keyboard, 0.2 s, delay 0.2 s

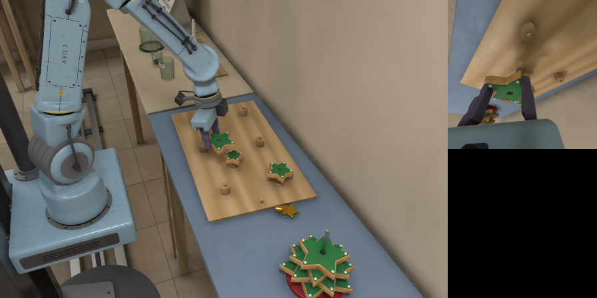R -23 618 822, 16 99 -5, 32 0 95, 50. Camera 719, 0 64 77, 100 0 0

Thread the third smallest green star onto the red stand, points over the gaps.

> d14 r12 s28 q3 x3
